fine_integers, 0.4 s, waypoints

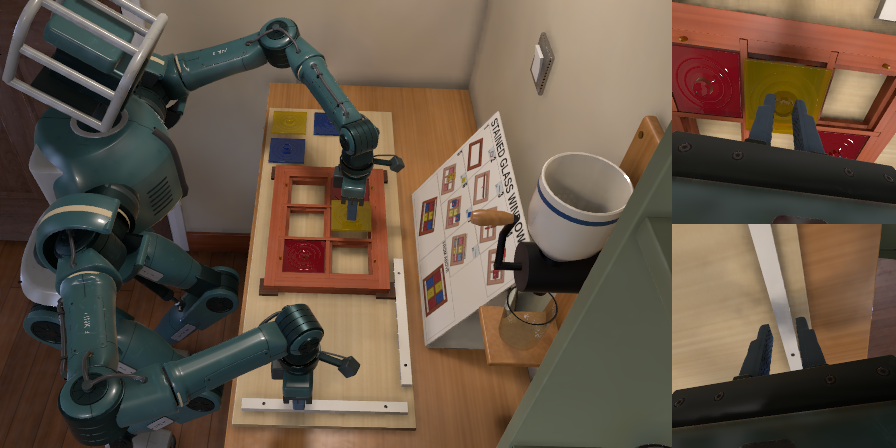R 411 -391 65, 0 0 -100, 0 -100 0, 28. L 507 44 77, 0 0 -100, -10 -99 0, 20. Base. Camera 438 -934 1118, 2 67 -74, 100 1 4
41061,-39084,6450,-31407,10,-35,2770,50691,4405,7688,-31335,1641,80,2047,0,0,0

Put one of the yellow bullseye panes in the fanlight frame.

41049,-39071,6465,-31404,11,-38,2769,50745,4302,6750,-31342,1763,65,45,5,0,1
